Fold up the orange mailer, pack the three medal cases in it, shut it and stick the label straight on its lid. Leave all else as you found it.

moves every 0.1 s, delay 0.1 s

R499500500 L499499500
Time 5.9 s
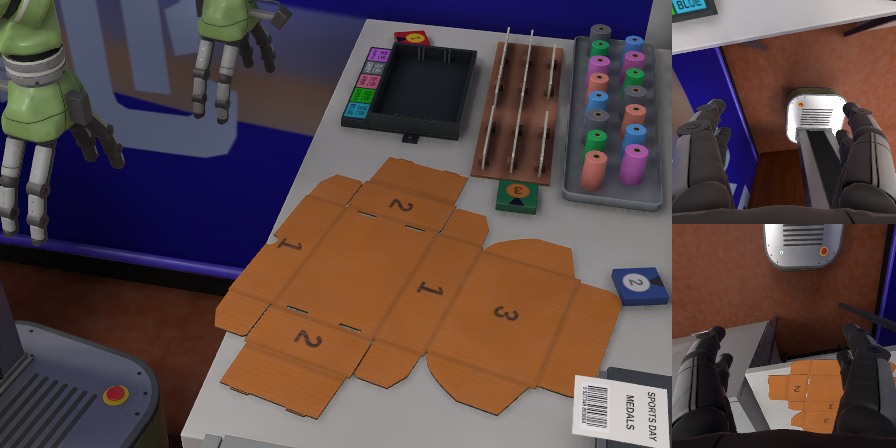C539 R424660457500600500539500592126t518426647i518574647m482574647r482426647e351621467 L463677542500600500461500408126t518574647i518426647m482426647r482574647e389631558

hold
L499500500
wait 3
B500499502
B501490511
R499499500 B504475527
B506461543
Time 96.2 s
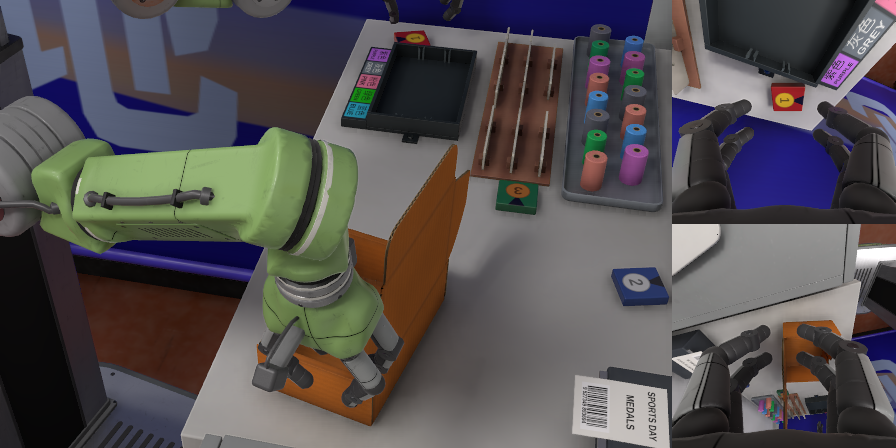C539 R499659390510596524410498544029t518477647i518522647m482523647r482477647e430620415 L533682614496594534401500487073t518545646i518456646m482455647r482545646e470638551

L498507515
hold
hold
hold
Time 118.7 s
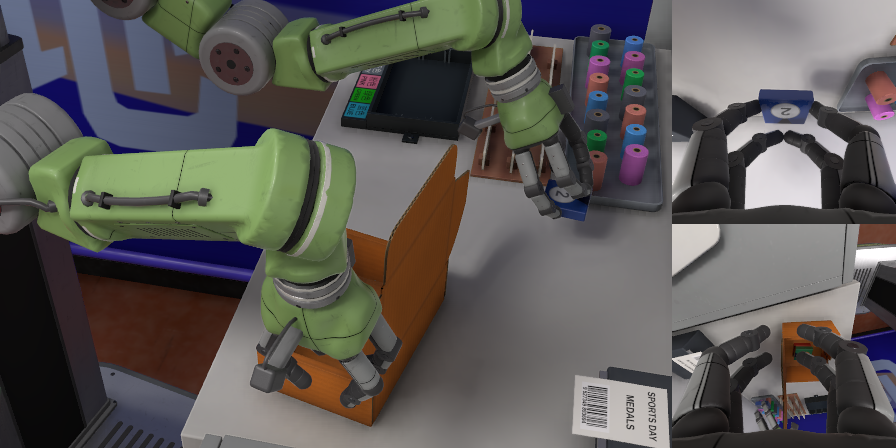C539 R499659390510596524410498544029t518477647i518522647m482523647r482477647e430619415 L569674479550585480537500593049t518534647i518469647m482492641r482508641e470646515

Lt500487497m500497501
Lt500484496i500524493m500501499r500499499
L500499500500500501500i500525493m500503499r500497499
Lt500483496m500503499
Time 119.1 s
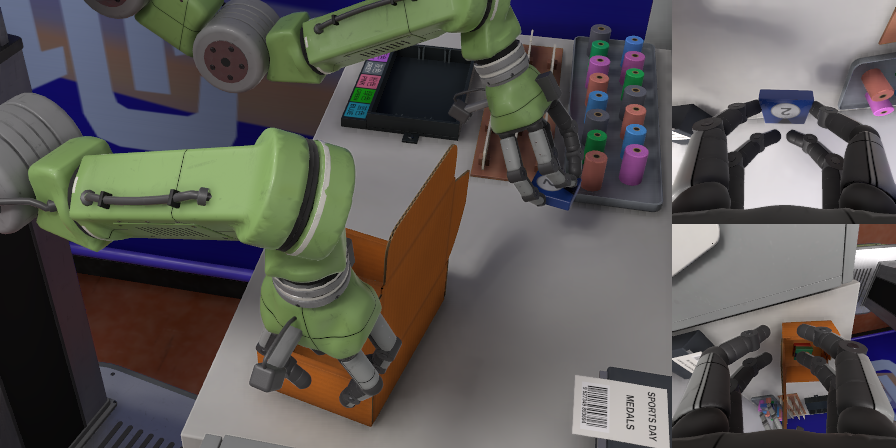C539 R499659390510596524410498544029t518477647i518522647m482523647r482477647e430620415 L567673481548585477544500590049t518534647i518469647m482490642r482510642e468647517

Lt500482496i500527492m500503499r500497499
Lt500483496i500525493
Lt500484496i500524493m500499500r500501500
L500500501t500485497i500522494m500497501r500503501
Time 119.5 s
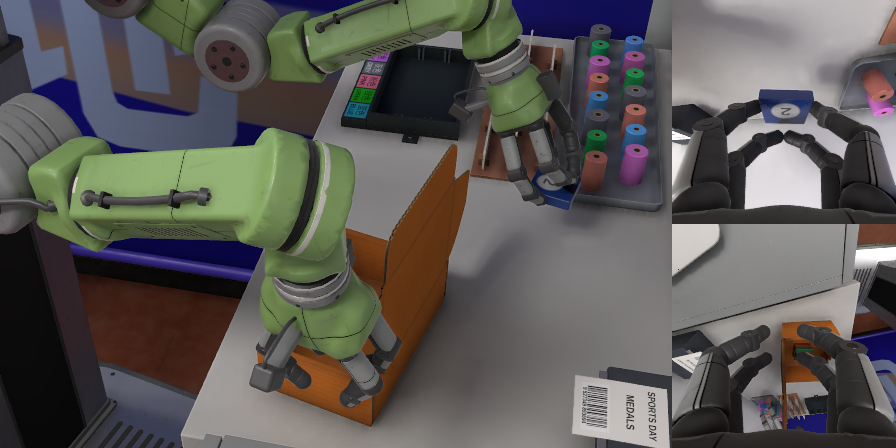C539 R499659390510596524410498544029t518477647i518522647m482523647r482477647e430620415 L567673481547585477544500590049t518534647i518469647m482492641r482508641e468647517

Lt500486497i500521494m500496501r500504501
Li500521495
Lt500485497i500523494m500501500r500499500
Lt500482496i500527492m500505499r500495499
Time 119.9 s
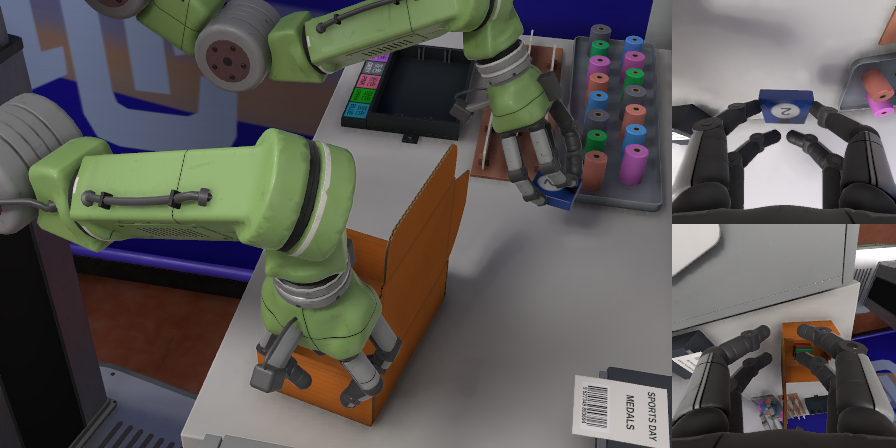C539 R499659390510596524410498544029t518477647i518522647m482523647r482477647e430620415 L567673481547585477544500590049t518534647i518469647m482489642r482511642e468647517

Lt500481495i500528491m500506498r500494498
L488498503t500482496i500527492m500503499r500497499
L469497507500501500500t500484496i500525493m500499500r500501500
L454496509t500485497i500522494m500497501r500503501
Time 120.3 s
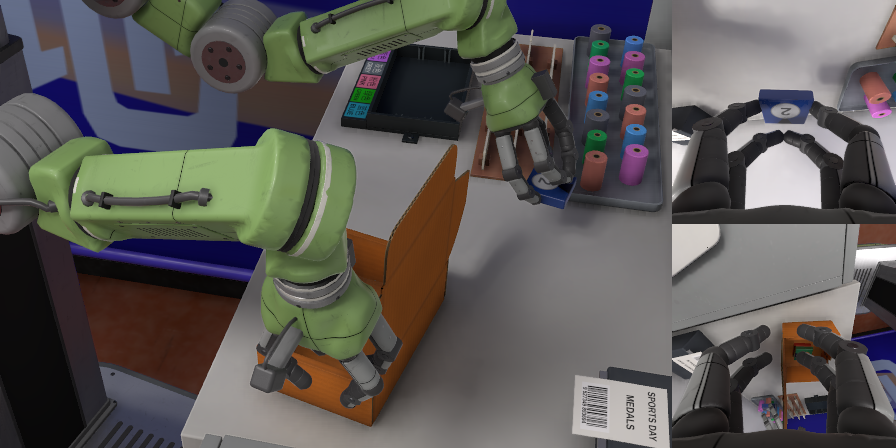C539 R499659390510596524410498544029t518477647i518522647m482523647r482477647e430620415 L564673482547585477544500590049t518534647i518469647m482493641r482507641e467647518

L449495510500501500500t500486497i500521494m500496501r500504501
L449495507500502500500t500487497i500520495m500496501r500504501
L450497502t500486497i500521495m500498501r500502501
L452498492500502501500t500483496i500526492m500503499r500497499
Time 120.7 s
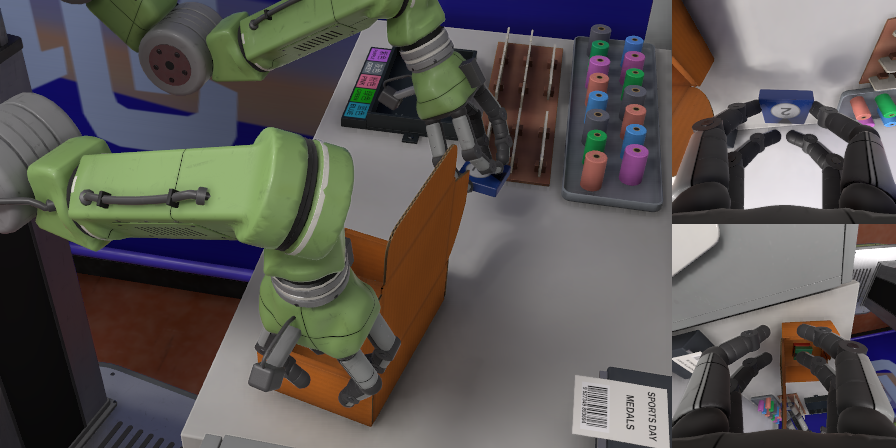C539 R499659390510596524410498544029t518477647i518522647m482523647r482477647e430619415 L543671485548584476546500589049t518534647i518469647m482489642r482511642e450651523

L456498480t500481495i500528491m500506497r500494497
L462499469i500529491m500506497r500494497
L467500462500502501500i500527492m500503499r500497499
L472500459t500483496i500526492m500500501r500500501
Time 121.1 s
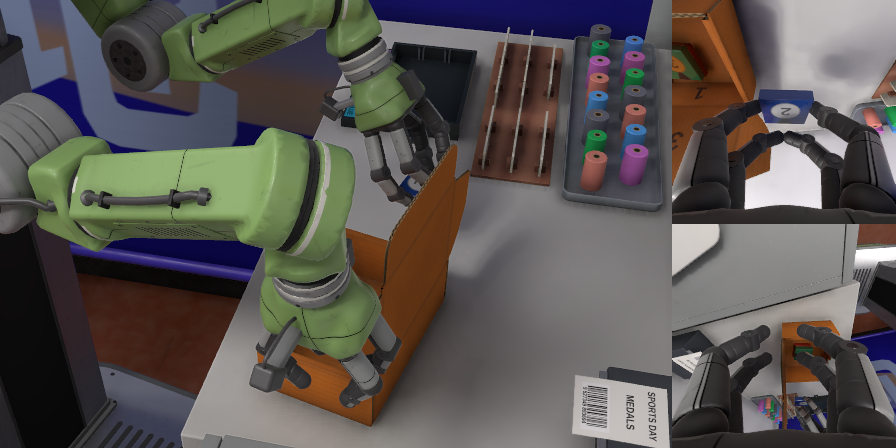C539 R499659390510596524410498544029t518477647i518522647m482523647r482477647e430619415 L525671475547585475547500588049t518534647i518469647m482493640r482507640e437652526

L474499457500502500500
L476499455t500484497i500524494m500498501r500502501
L478500455499502500500t500489498i500517496m500492502r500508502
L480503456i500518496m500494502r500507502
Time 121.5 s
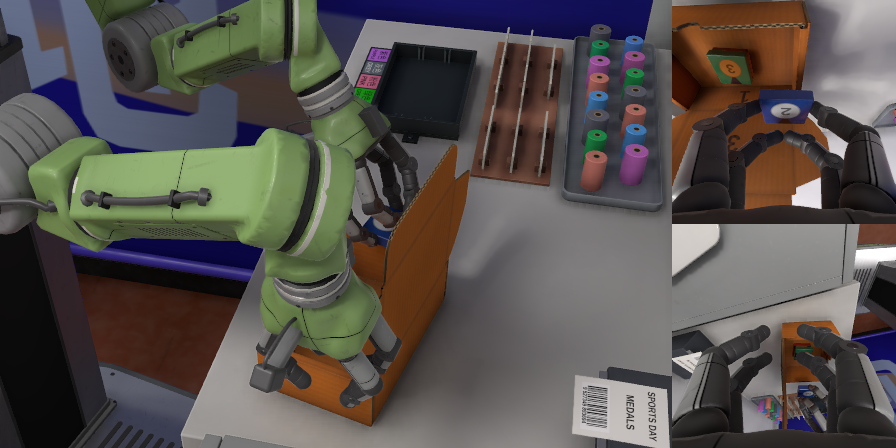C539 R499659390510597524410498544029t518477647i518522647m482523647r482477647e430620415 L515671456547585475549499587049t518534647i518469647m482492641r482508641e438651524

L480509458t500487497i500519495m500497501r500503501
L484521467t500482496i500526492m500506498r500494498
L491536482t500478494i500532489m500512495r500487495
L497538494
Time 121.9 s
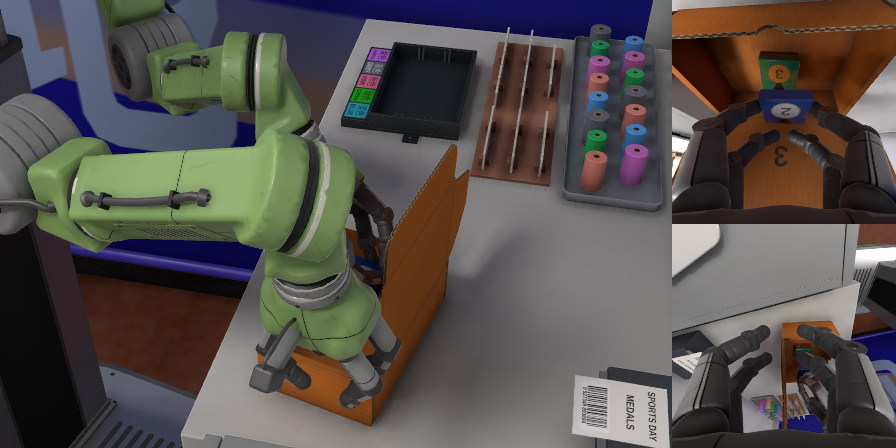C539 R499659390510596524410498544029t518477647i518522647m482523647r482477647e430620415 L508678440546585474549500587049t518534647i518469647m482490642r482510642e440651517

L499527500t500479495i500530490m500504498r500496498
L499514502500501500500t500490498i500516496m500501499r500499499
L499505502t500501500i500501500m500499500r500501500
L499501501i500499500m500498500r500502500
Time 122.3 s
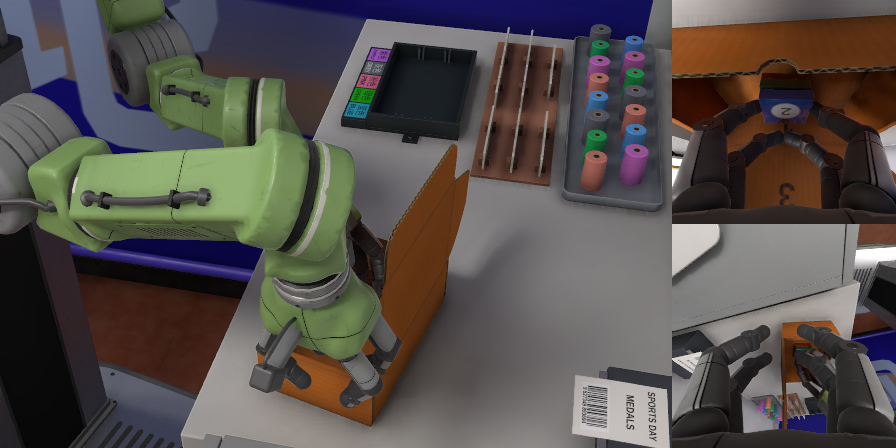C539 R499659390510596524410498544029t518477647i518522647m482523647r482477647e430620415 L507688439546585474550500587050t518535647i518469647m482493640r482507640e439654519

Lt500501500i500498500m500498501r500502501
Lt500501500i500498500m500497501r500503501
Lt500502500i500498500m500497501r500504501
L500491501t500508500i500493500m500483503r500517503
L500475501t500512500i500488500m500470505r500529505
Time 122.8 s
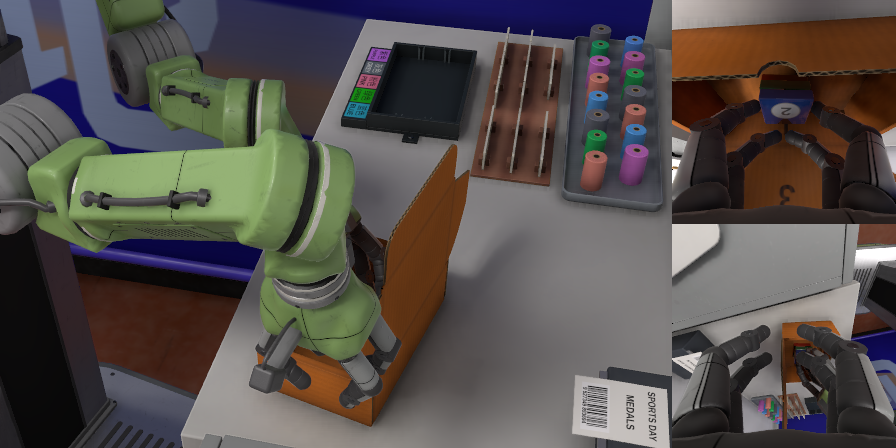C539 R499659390510596524410498544029t518477647i518522647m482523647r482477647e430620415 L507688439546585474550500587055t518537647i518466647m482490641r482510641e439654519

L498462503t500492500i500508500m500490505r500509505
L496456507t500489499r500499502
L499461517t500489499m500504500r500496500
L506474530500502500500t500491500i500506500m500504500r500496500
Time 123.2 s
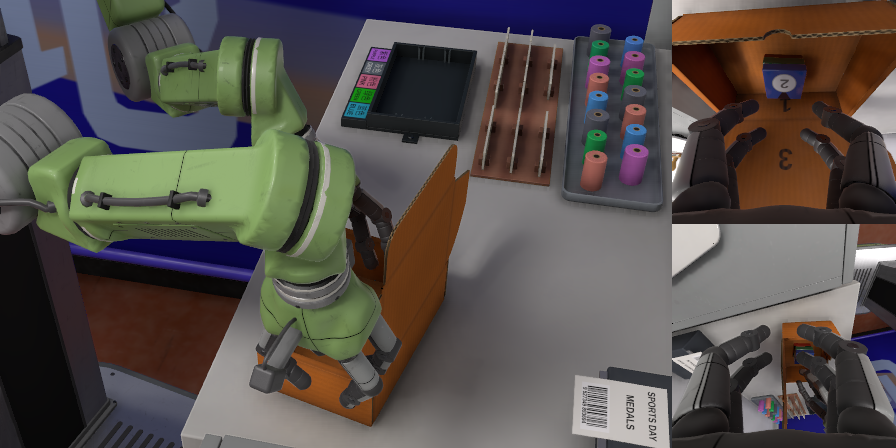C539 R499659390510596524410498544029t518477647i518522647m482523647r482477647e430620415 L507674440546585473550500586052t518536647i518467647m482473647r482527647e440651517

L511486537501508501500t500489500i500506500r500498500
L512493535504516502500t500498500i500506499m500506499r500494499
L511497531505522501500t500492497i500518495m500516495r500484495
L510498530505524501500t500498499i500503499m500502499r500498499
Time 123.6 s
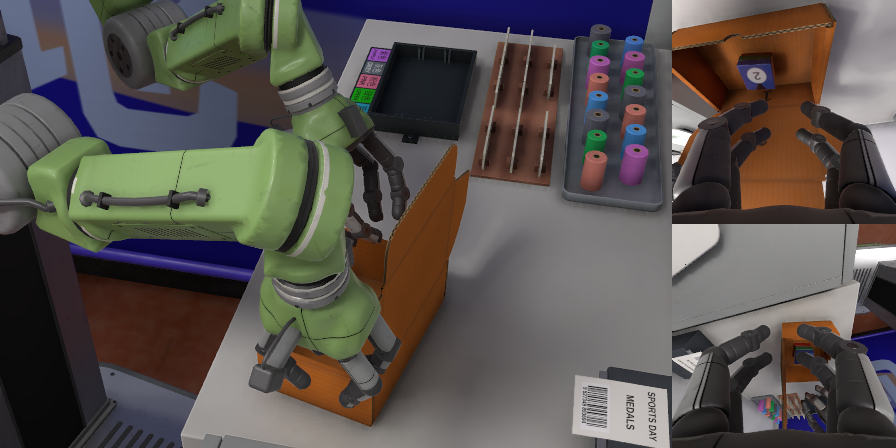C539 R499659390510596524410498544029t518477647i518522647m482523647r482477647e430620415 L510666454541586470561499579034t518526647i518475647m482477647r482522646e439649522

L510498530506524502500t500490498i500510497m500509497r500492497e508500501
L509498530506524502500t500500501i500493502m500492502r500509502
L510497529505525501500t500502502
L511497529505525501500r500508503
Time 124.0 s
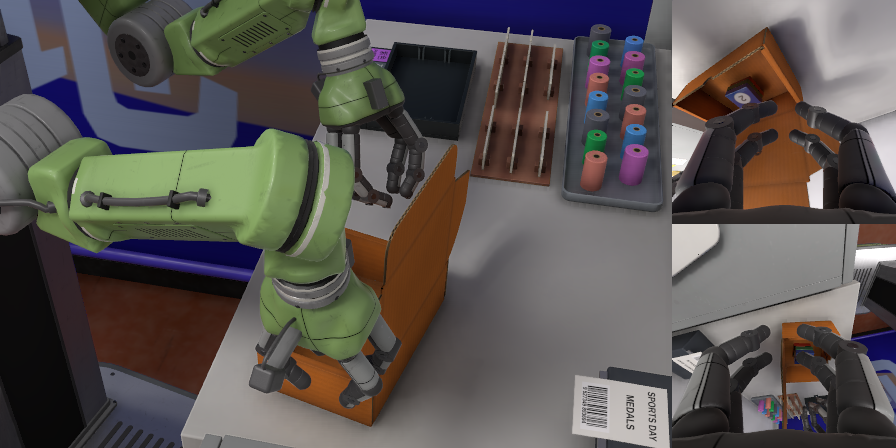C539 R499659390510596524410498544029t518477647i518522647m482523647r482477647e430620415 L514666466527589464585496552019t518519645i518484644m482485644r482515644e441649524

L514497526506524502500m500496501
L519495521506524502500
L524493513505524502500
L527491505505524501500
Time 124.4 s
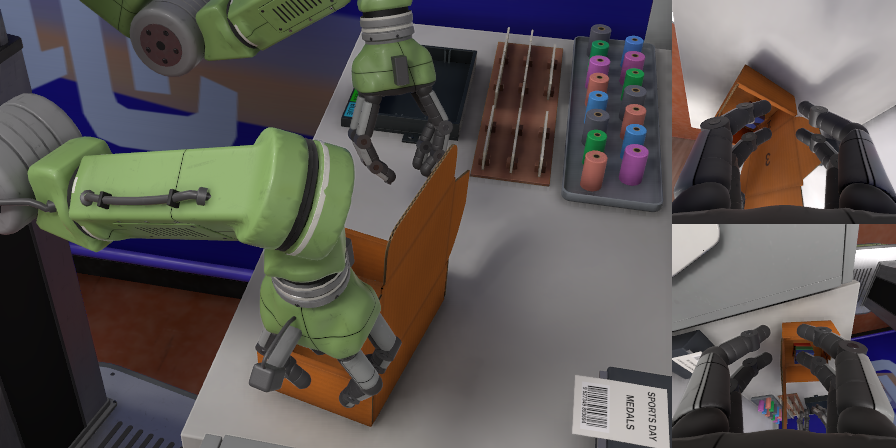C539 R499659390510596524410498544029t518477647i518522647m482523647r482477647e430620415 L520665477511593464598495518030t518523647i518478646m482477646r482523647e450643523

L528491498506524501500
L528490495506524501500
L528491494505524501500
L528491494505524501500
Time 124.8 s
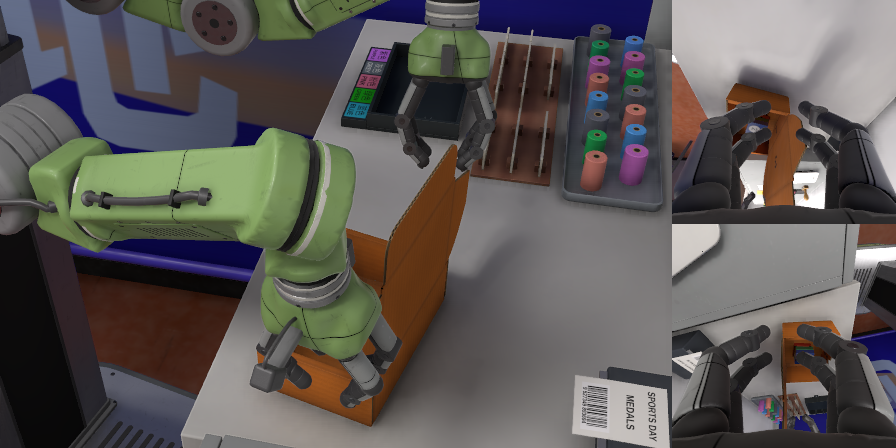C539 R499659390510597524410498544029t518477647i518522647m482523647r482477647e430620415 L532661477496595470598498481030t518523647i518477646m482477646r482523647e467633518

L521492496504518501500
L509495498502509500500
hold
hold
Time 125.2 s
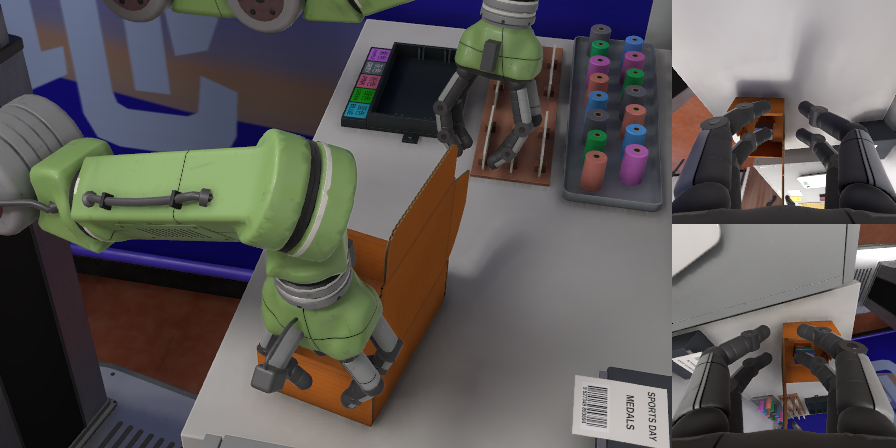C539 R499659390510596524410498544029t518477647i518522647m482523647r482477647e430620415 L542658476487597477590502455030t518523647i518477646m482477646r482523647e480623513

hold
hold
hold
L500501500
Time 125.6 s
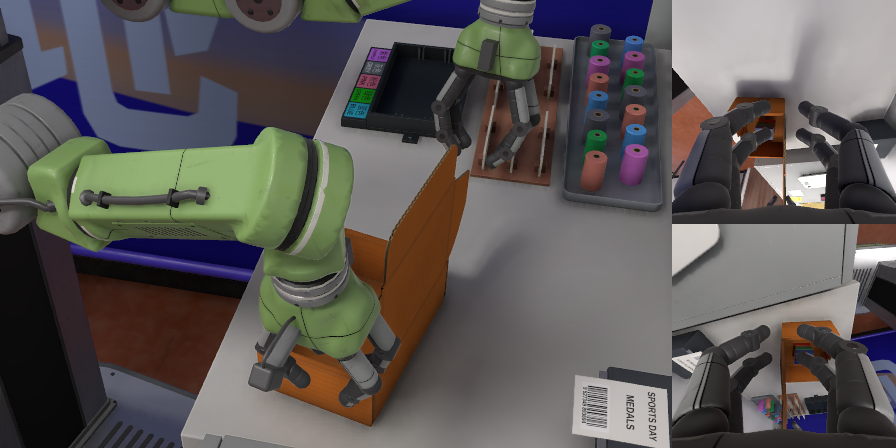C539 R499659390510596524410498544029t518477647i518522647m482523647r482477647e430620415 L541658476488597477590501456030t518523647i518477646m482477646r482523647e480624513

hold
hold
L498499500
hold
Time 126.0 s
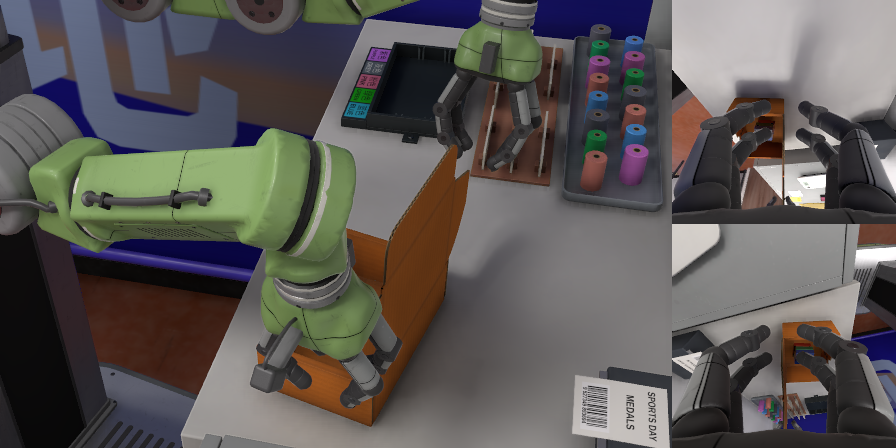C539 R499659390510596524410498544029t518477647i518522647m482523647r482477647e430620415 L541659476488597477590501456030t518523647i518477646m482477646r482523647e480624513

R500500503t500501500i500499500m500499500r500501500 L498499498t500498500i500502500m500502500r500498500
R506502514499500499500r500502500 L492501488500499500500t500495499i500505499m500505499r500493498e495499495
R511503526 L486504476t500498500i500501500m500501500r500498500e490499491
R513504532499501499500i500499500m500499500 L483505471500499499500e489500490
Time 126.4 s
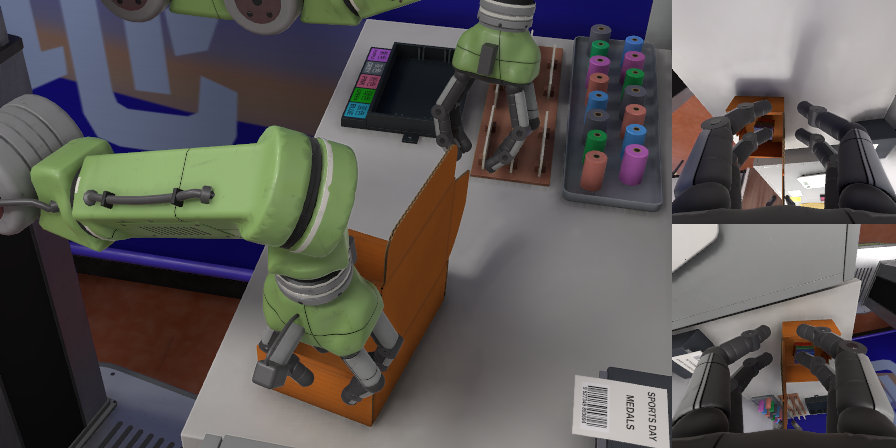C539 R500659392511597524410499544028t518478647i518522647m482522647r482478647e430621416 L540659473488597477590501456026t518521647i518479646m482479646r482521646e479624512

R513504531t500504500i500497500m500497500r500503500 L484505472t500498500i500501501m500501501r500499501e490500491
R508502520t500506500i500495500m500495500r500505500 L489502482499499500500t500495500i500504500m500504500r500495500
R503500507500500499500t500506500i500495500m500495500r500505500 L496500493t500495500i500505500
Rt500506500i500495500m500495500r500505500 Lt500495500i500505500m500505500r500494500
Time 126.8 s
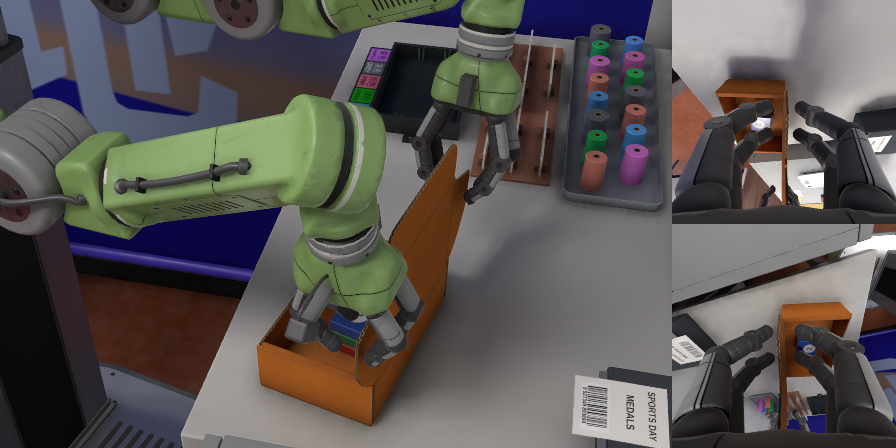C539 R506661404511597523411500545021t518482647i518519647m482519647r482481647e432624421 L534661462489597477590500457021t518518647i518481647m482481647r482518647e475624509

Rt500506500i500495500m500495500r500505500 Lt500495500i500505500m500504500r500495500
Rt500506500i500495500m500495500r500505500 Lt500495500i500505500m500504500r500495500
Rt500506500i500495500m500495500r500505500 Lt500495500i500505500m500505500r500495500
Rt500506500i500495500m500495500r500505500 Lt500495500i500505500m500505500r500495500
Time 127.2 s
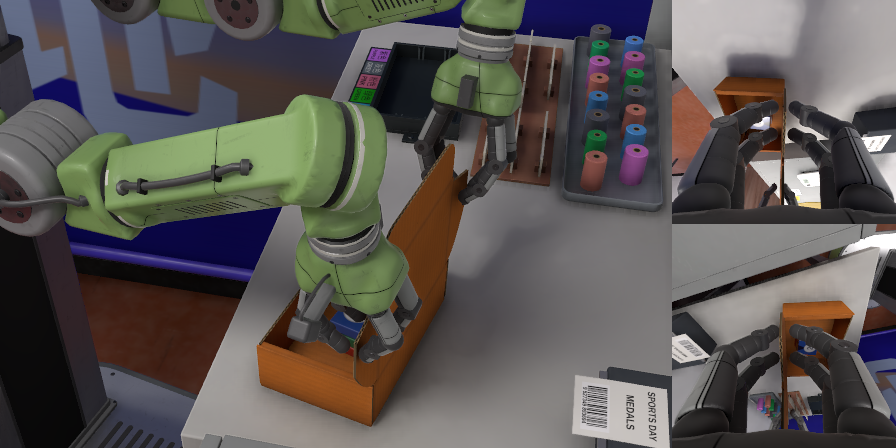C539 R506661404512597523411500545008t518489647i518513647m482513647r482487647e432625421 L534661462489597477591500458009t518511647i518487647m482486646r482512647e475624509

Rt500501499i500495500m500495500r500505500 Lt500495500i500505500m500505500r500495500
R499499501i500495500m500495500r500505500 Lt500496500i500505500m500505500r500495500
Rt500507497i500492497m500492497r500507497 Lt500500499i500501500m500505500
Rt500520490i500477487m500477487r500523486 Lt500488494i500517491m500516492r500484491
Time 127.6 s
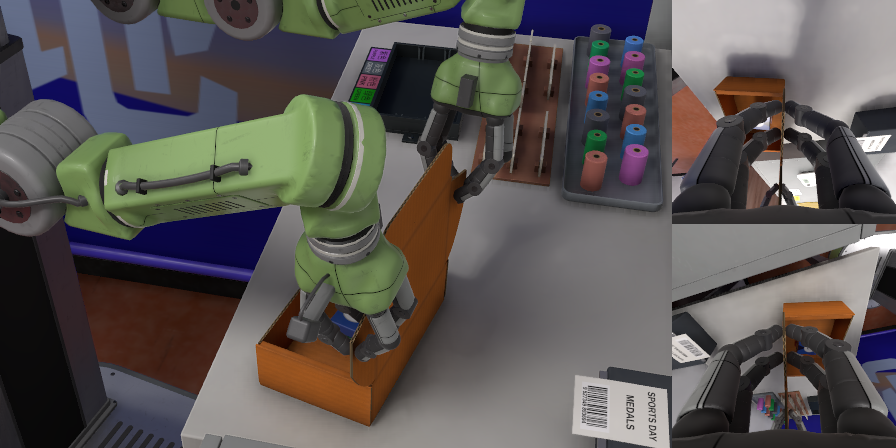C539 R506661404512597523411501545001t518491647i518509647m482509647r482492647e432625421 L534661462489597477591500458000t518507647i518491647m482490647r482507647e475624509

R499499501500502500500t500530482i500464474m500464474r500537473 L498500501500498500500t500477486i500532479m500531480r500469479
R496499502500510500500t500531479i500460469m500460469r500539469 L495499502500490499500t500469479i500542468m500540468r500459466e490499503
R493499504500519499500r500538470e496504502 L492499503500481499500i500540469m500540470r500460468e484502506
R491498506500524498500r500538471 L490499503499477499500t500471480m500539470r500461469
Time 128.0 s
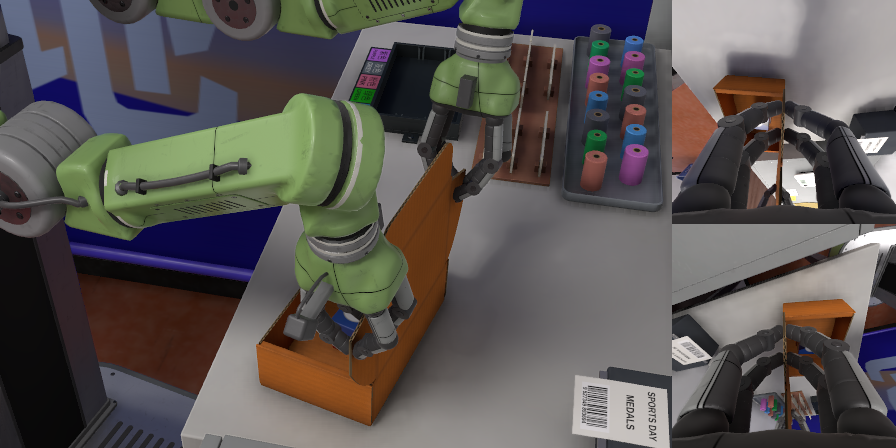C539 R506661404513597522414500550000t518495646i518507646m482507646r482495645e431626421 L534661462490597476593500463000t518505646i518493646m482493646r482505646e473624509

R491499506499525498500 L490499502499476499500
R493499506500525499500 L490499501499475499500i500540470
R495500507500524499500 L491500501499475500500
R495500507500524499500 L492501500499476500500
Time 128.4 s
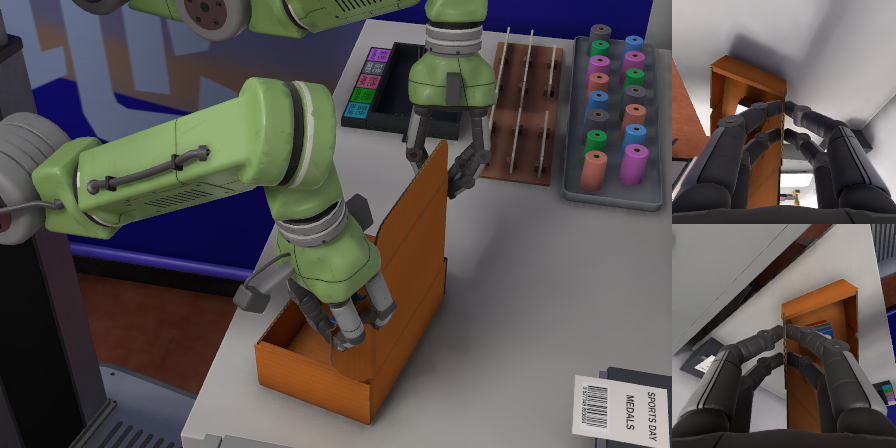C539 R503661406522597515437502578000t518495646i518507646m482507646r482495645e424632425 L530661463501596473600498498000t518505646i518493646m482493646r482505646e465627513

R495500508501525499500 L491500499499476499500
R495500508501525498500 L491500498499476499500
R496499509500524498500 L491500498499476500500
R497500509500524499500 L491500497499475500500
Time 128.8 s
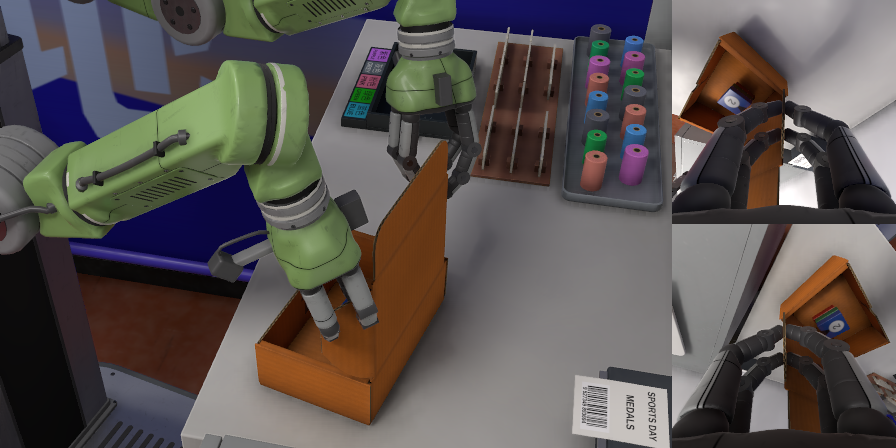C539 R501661409527596506469503595000t518495646i518507646m482507646r482495645e420638429 L527661463512596474594497534000t518505646i518493646m482493646r482505646e457629515

R498500509501525499500 L491500496498475500500
R499500509501525498500 L492500495498476500500
R499500509501524498500 L492500495498476500500
R500500509501524498500 L493500494498476499500
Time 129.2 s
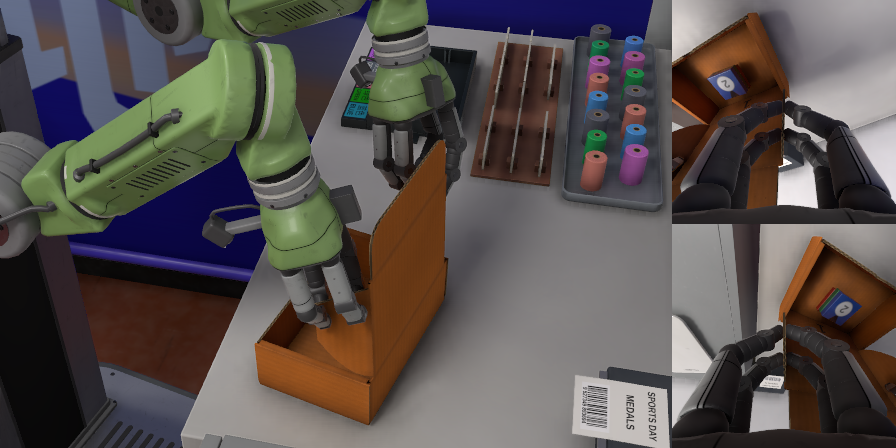C539 R500662412530595496505503600000t518495646i518507646m482507646r482494645e418642432 L524661462521595479576498566000t518505646i518493646m482493645r482505646e452630516

R501500509501524498500 L493500494498476499500
R502499509501524498500 L493500493498476500500
R501500509500522497500 L493500494498478499500
R495503509498514493500 L490503498495487494500
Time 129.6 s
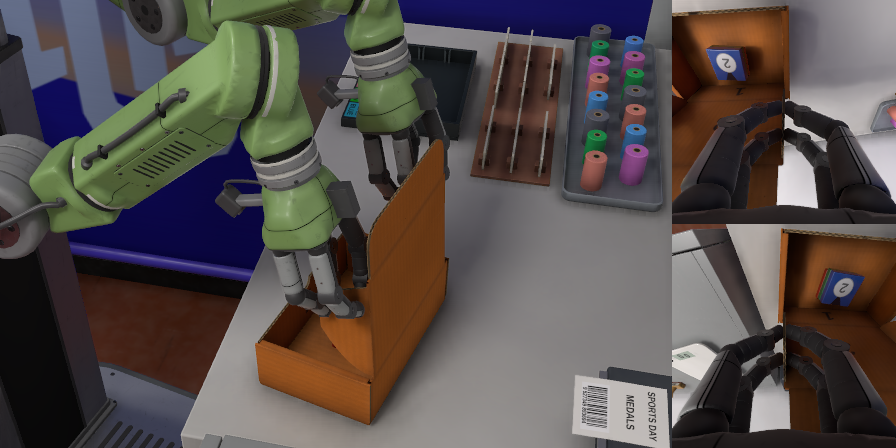C539 R501662415529595486540501591000t518495646i518507646m482506646r482494645e419644434 L522662459528595485547500588000t518505646i518493646m482493645r482505646e449629515

R489506509495505487500 L486506503493495488500
R485507509492500484500 L483508506492500485500
R485508509492499484500 L483509507492502484500
R487510507492497485500 L486510506493503484500
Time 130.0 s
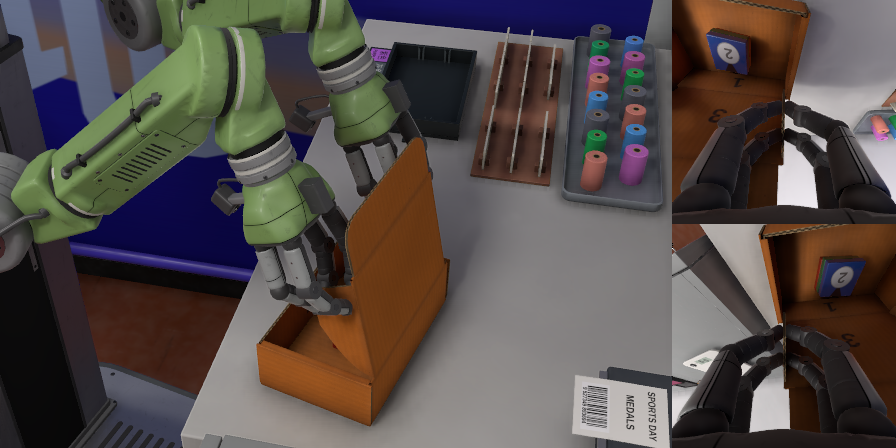C539 R497664418541588476552499585000t518495646i518507646m482506646r482494645e408652438 L518664460544588481535502594000t518505646i518493646m482493645r482505646e439636523

R488512506491495485500 L488512506494504484500
R489513505490494486500 L489513506495506484500
R490511504490494487500 L490511505497507484500
R493507503493495492500t500529481i500460469 L493507503498505489500
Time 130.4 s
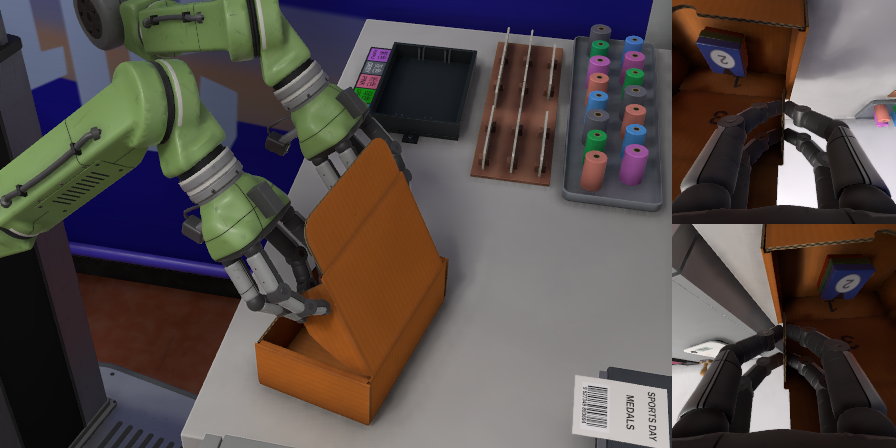C539 R493668419560574469548499588000t518495646i518507646m482506646r482494645e389660439 L514668463561574471540503592000t518505646i518493646m482493645r482505646e426643536

Le500530501
Le505528494
L500501499
Rt500523486i500468478m500469479r500530480
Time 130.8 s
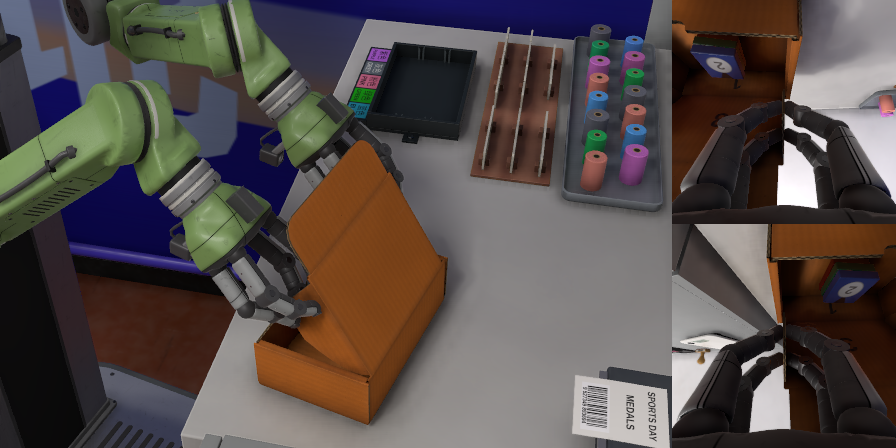C539 R491669420566567467544501590000t518495646i518507646m482506646r482494645e381661438 L512669464567567467544501590000t518505645i518493646m482493645r482505646e422644542

Rt500508497i500488495m500488495r500511495
R500502502t500499500i500500501m500501500r500500501
Rt500499500i500501500r500499500
R500503501499500499500t500499499i500501499m500502499r500500499
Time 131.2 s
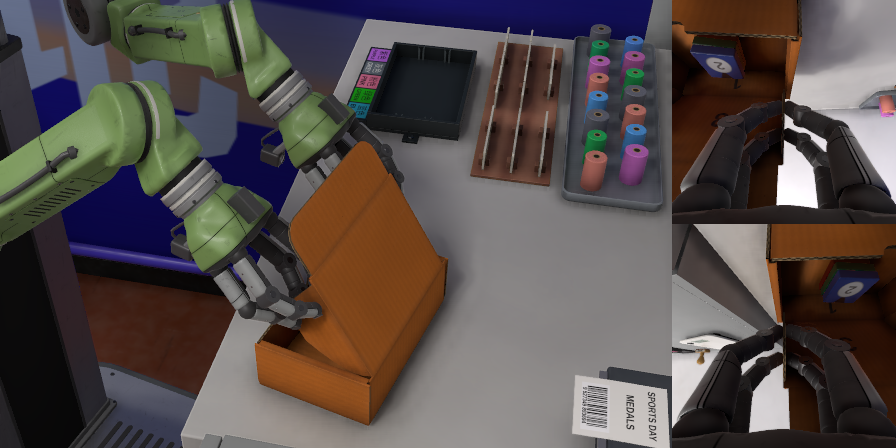C539 R491669420566567467544501590000t518493647i518508647m482507646r482492646e381661438 L512669464567567467544501590000t518505645i518493646m482493645r482505646e422644542

R499510500494500498500t500499499i500502499m500502500r500500499
R496517500488500496500t500495499i500506500m500506500r500496499
R495519500485499495500t500488500i500510501m500510501r500489500
R495518500486499494500t500488500r500488500
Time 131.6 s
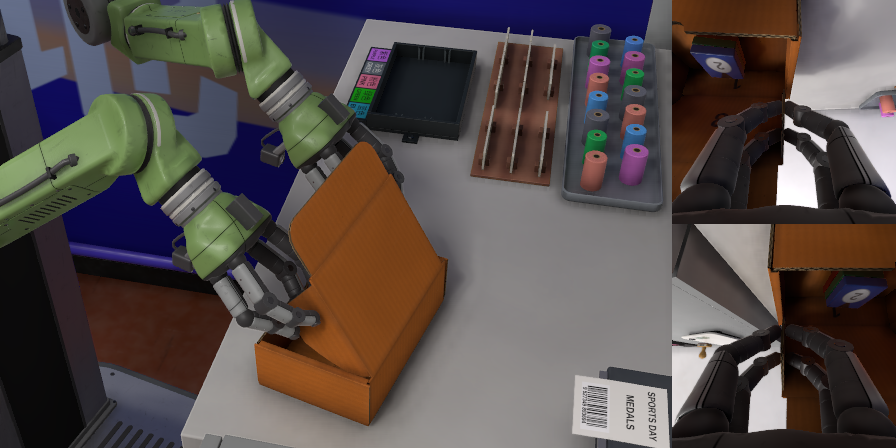C539 R490673420568562461545507589005t518490646i518511646m482510646r482490646e376662437 L512669464567567467544501590000t518505645i518493646m482493645r482505646e422644542

R497519500491500496500t500493500r500492500
R499519500t500503500i500496499m500497500r500503500 Lt500472482
R500514500t500504500i500494499m500495500r500504500
R499508500t500504501i500494500
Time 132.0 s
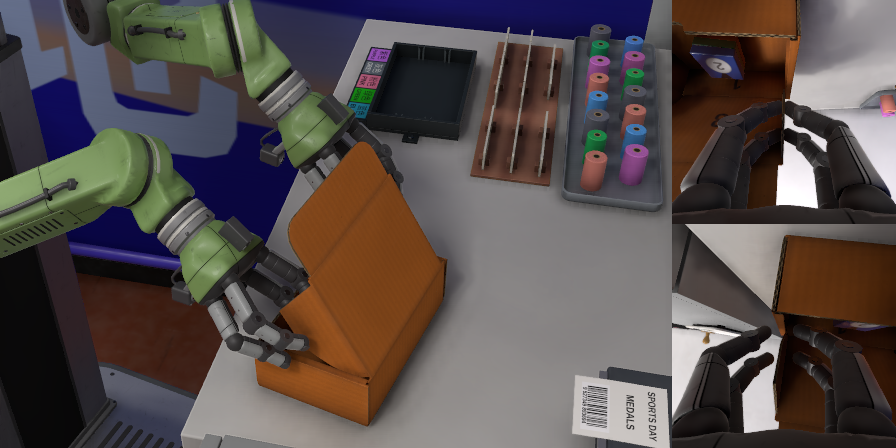C539 R489680420571552453545516588022t518480646i518518647m482517647r482480646e371662435 L512669464566567467544500590000t518505646i518493646m482493645r482505646e422644541

Rt500504500i500496500m500495500r500504500
R499501500t500504500i500496500m500495500
Ri500495500m500495500r500504500
Rt501500500i500495500m500495500r500504500
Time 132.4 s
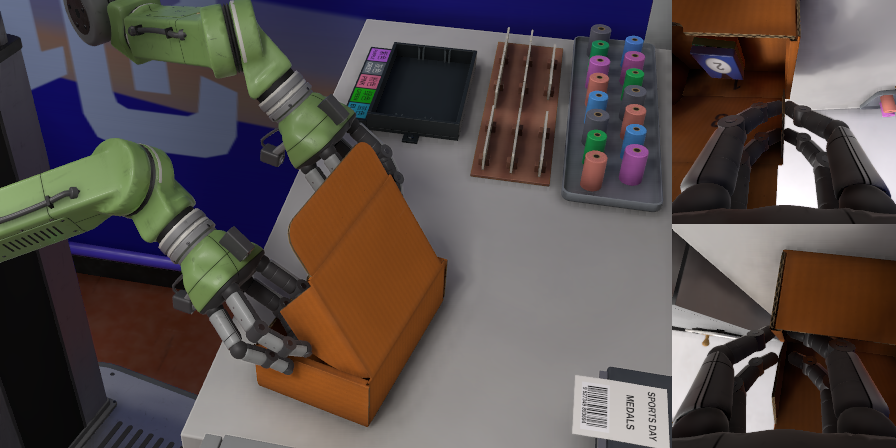C539 R489683420571552453545516588011t518485647i518511646m482511647r482485646e370662435 L512669464566567467544500590000t518505646i518493646m482493645r482505646e422644541

Ri500495500m500495500r500504500
Ri500500499m500496500r500501500
Rt500513495i500483492m500485492r500516493
R500500500t499525488i500468480m500471480r500531482 Lt500478487i500532479m500531479r500468478
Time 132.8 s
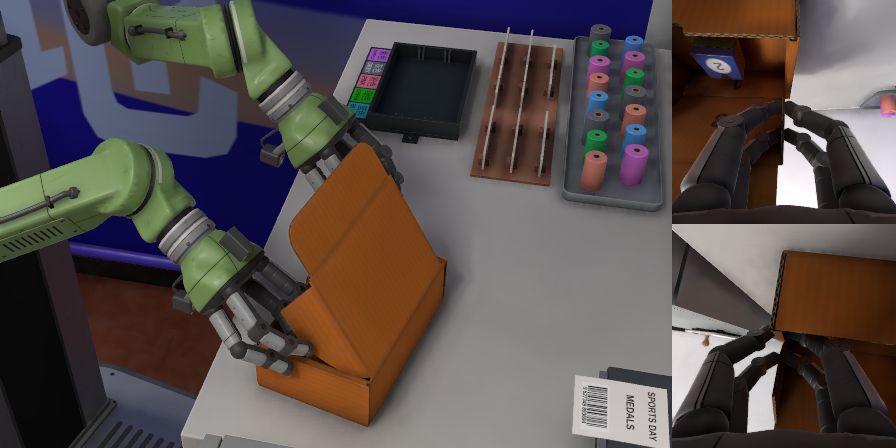C539 R489683420571553453545516588009t519484647i518509647m482506647r482487647e370662435 L512669464566567467544500590000t518505646i518493646m482493645r482505646e422644541

R500503500t499532481i500459468m500463469r500541470 Lt500492497i500512495m500512495r500488495
R500506501i500460469m500465471r500540471 L500501500t500501500i500500501m500500501r500501500
R499506501t500530482i500461470m500465473r500539472 Li500499500m500499500e501504499
Ri500461471 Lt500501499i500498499m500499499r500501499
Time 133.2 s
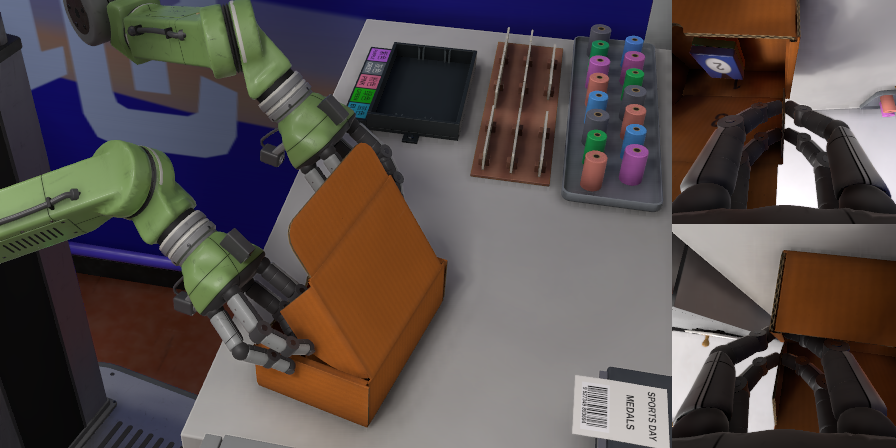C539 R489683419571552453545516588003t518487646i518506645m482502644r482490645e370662435 L512669464567567467544500590000t518507646i518492646m482492646r482506647e422644542

Lt500501499i500498499m500498499r500501499
L498498501t500505500i500494500m500495500r500506500
Re499499500 L487487506t500513500i500489501m500488500r500514500e497503508
Re499498500 L478477512501501500500t500519500i500484501m500484501r500517501e494506512
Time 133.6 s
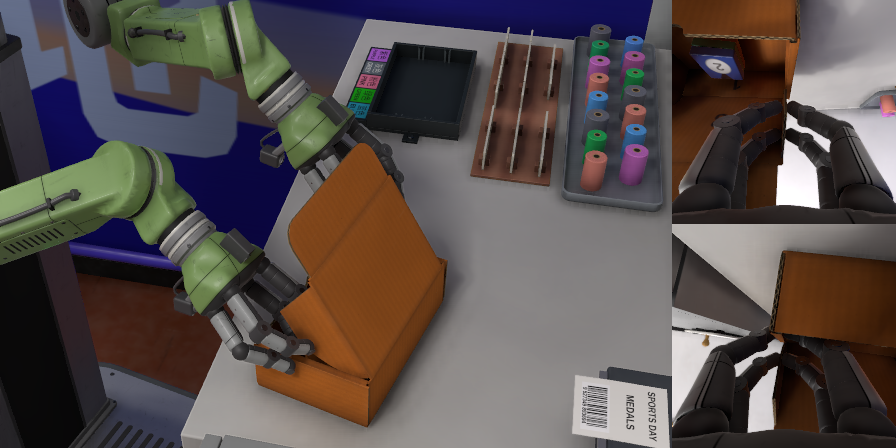C539 R489683419571552453545516588003t518487646i518506645m482502644r482490645e370663435 L512669464567567467544500590005t518511646i518489646m482489646r482509646e422645542

Re499498500 L486481517507509501500t500519500i500482501m500482501r500518501e493508505
L500491519512517501500t500517500i500481500m500481500r500518500
L508496519515521501500m500487500r500514500
L509497519515522501500
